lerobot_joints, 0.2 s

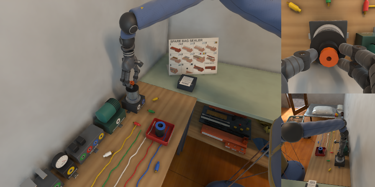R joints 114 13 -120 80 -70 27 65, 883 -27 202, -1 0 -100, -1 100 0, 37, tips 0 -31 177, 15 29 178, -15 29 178. Torso joints 680. Camera 399 528 725, 46 -61 -64, -82 -57 -5
{"j1.pos": 113.6, "j2.pos": 12.9, "j3.pos": -120.2, "j4.pos": 80.1, "j5.pos": -69.9, "j6.pos": 26.7, "j7.pos": 65.4, "grip.pos": 24, "thumb_x.pos": 0.0, "thumb_y.pos": -30.7, "thumb_z.pos": 176.7, "index_x.pos": 15.2, "index_y.pos": 28.7, "index_z.pos": 178.2, "middle_x.pos": -15.2, "middle_y.pos": 28.5, "middle_z.pos": 177.8, "t1.pos": 680.0}

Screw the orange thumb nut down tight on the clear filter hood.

{"j1.pos": 115.8, "j2.pos": 11.7, "j3.pos": -124.3, "j4.pos": 80.7, "j5.pos": -66.0, "j6.pos": 29.3, "j7.pos": 42.2, "grip.pos": 24, "thumb_x.pos": 0.0, "thumb_y.pos": -30.7, "thumb_z.pos": 176.8, "index_x.pos": 15.2, "index_y.pos": 28.4, "index_z.pos": 178.3, "middle_x.pos": -15.2, "middle_y.pos": 28.6, "middle_z.pos": 177.7, "t1.pos": 678.8}
